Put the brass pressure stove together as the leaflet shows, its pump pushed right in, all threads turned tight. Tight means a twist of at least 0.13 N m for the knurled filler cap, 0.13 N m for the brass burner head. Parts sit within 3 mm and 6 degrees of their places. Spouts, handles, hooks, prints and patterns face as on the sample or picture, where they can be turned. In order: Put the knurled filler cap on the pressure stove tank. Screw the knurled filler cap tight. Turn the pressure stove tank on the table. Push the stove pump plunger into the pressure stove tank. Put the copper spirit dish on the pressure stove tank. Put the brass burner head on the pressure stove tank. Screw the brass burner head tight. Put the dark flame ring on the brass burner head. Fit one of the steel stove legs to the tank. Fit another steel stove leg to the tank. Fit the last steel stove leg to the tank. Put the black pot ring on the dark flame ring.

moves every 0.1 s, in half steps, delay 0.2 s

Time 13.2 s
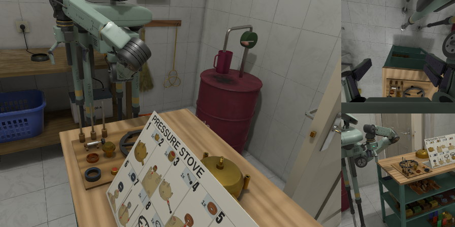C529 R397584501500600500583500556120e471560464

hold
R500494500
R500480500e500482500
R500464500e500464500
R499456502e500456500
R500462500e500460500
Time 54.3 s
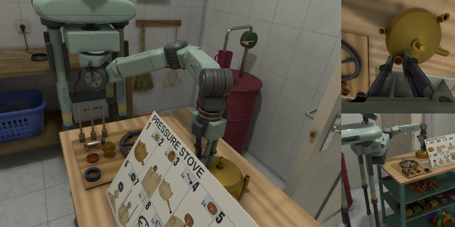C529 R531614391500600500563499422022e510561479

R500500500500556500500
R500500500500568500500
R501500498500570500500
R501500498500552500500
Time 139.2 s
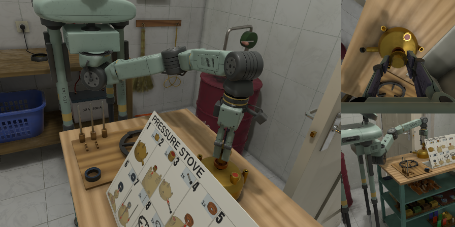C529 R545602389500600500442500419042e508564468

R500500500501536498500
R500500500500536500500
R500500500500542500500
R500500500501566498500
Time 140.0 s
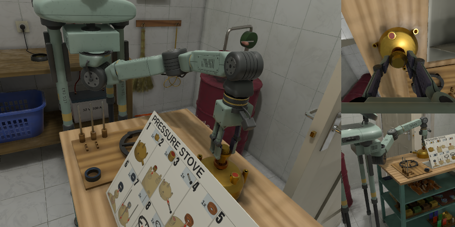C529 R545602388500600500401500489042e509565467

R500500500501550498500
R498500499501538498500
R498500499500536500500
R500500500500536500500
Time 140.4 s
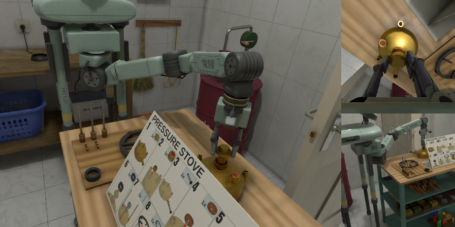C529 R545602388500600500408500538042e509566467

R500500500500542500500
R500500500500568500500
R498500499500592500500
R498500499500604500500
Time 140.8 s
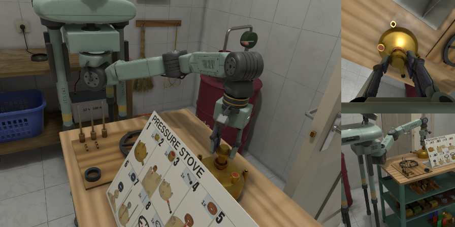C529 R545602388500600500424500565042e509567467

R500500500500606500500
R500500500500608500500
R500500500500602500500
R500500500500576500500
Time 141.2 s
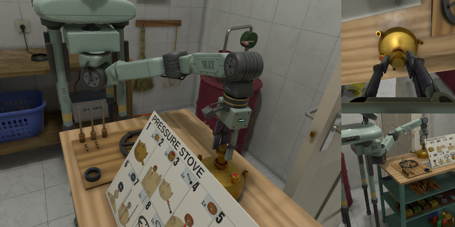C529 R545602388500600500489500599042e509567467

R500500500500548500500
R500500500500536500500
R500500500500536500500
R500500500500536500500
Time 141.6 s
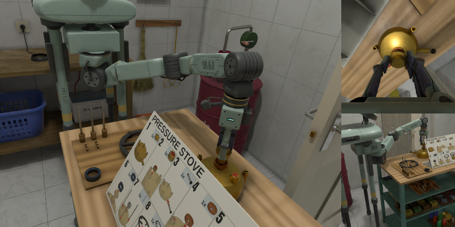C529 R545602388500600500539500592042e509568467

R500500500500540500500
R500500500500558500500
R500500500500568500500
R500500500500544500500
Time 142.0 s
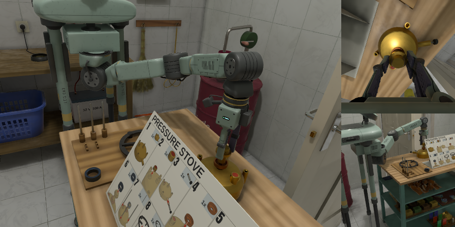C529 R545602388500600500564500577042e510568467

hold
R500500500500502500500
hold
R500500500500500500510
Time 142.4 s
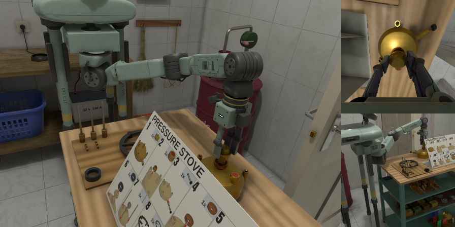C529 R545602388500600500582500557042e510568467

hold
hold
hold
R500500500500492500500
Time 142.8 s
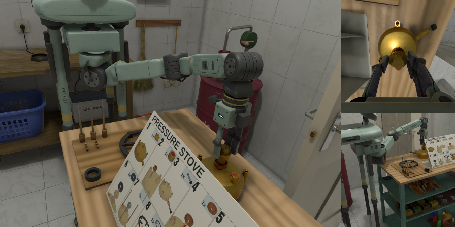C529 R545602388500600500582500557053e510568467

R500500500500462500500
R500500500500428500500
R500500500500406500500
R500500500500396500500
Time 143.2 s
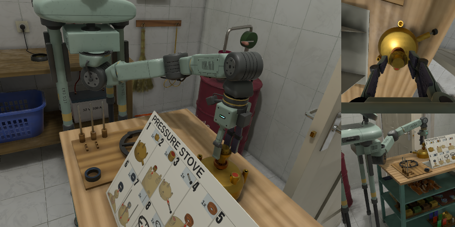C529 R545602388500600500564500577053e510568467

R500500500500394500500
R500500500500392500500
R500500500500388500500
R500500500500390500500
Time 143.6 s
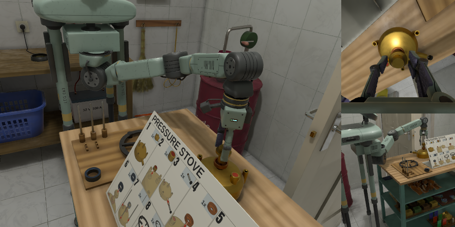C529 R545602388500600500493500600053e509567467

R500500500500392500500
R500500500500392500500
R500500500500390500500
R500500500501392498500e500504504
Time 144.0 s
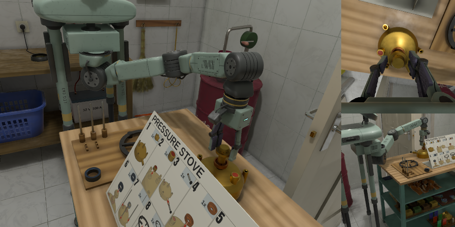C529 R545602388500600500423500564053e509566467

R500500500501392498500
R500500500498392499500
R500500500498390499500
R500500500500392500500
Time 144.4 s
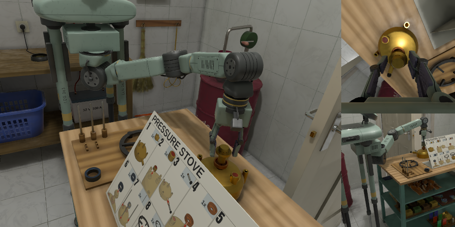C529 R545602388500600500401500490053e509566467

R500500500500392500500
R500500500500392500500
R500500500500392500500
R500500500500392500500
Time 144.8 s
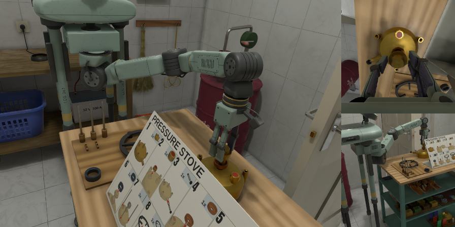C529 R545602388500600500438500421053e509564467

R500500500500392500500
R500500500500392500500
R500500500500390500500
R500500500498392499500
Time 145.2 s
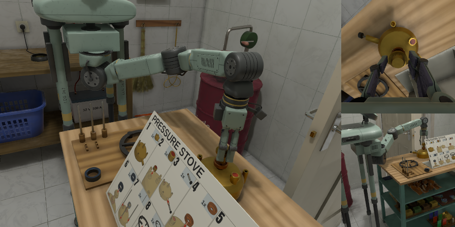C529 R545602388500600501513501401053e508563467

R500500500500390500500
R499500502500394500500
R500500500500400500500
R502500501500418500500
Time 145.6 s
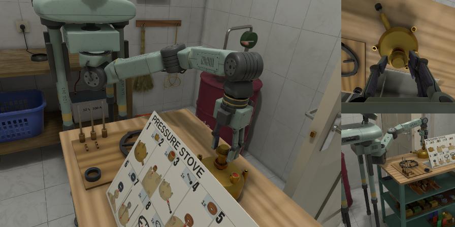C529 R545602388500600500580500440053e507561468

R500500500500450500500
hold
hold
R500500500500500500460
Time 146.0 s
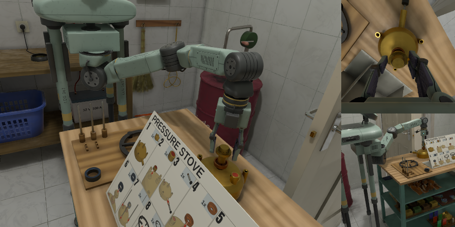C529 R545602388500600500597500475053e507560468

R500500500500500500460
R500500500500502500460
R500500500500502500460
R500500500500500500460
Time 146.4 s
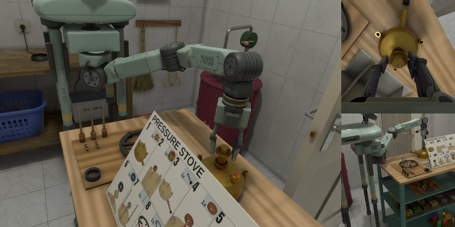C529 R545602388500600500597500474043e507560468

R500500500500500500490
R500500500500500500490
R500500500500522500490
R500500500500558500500
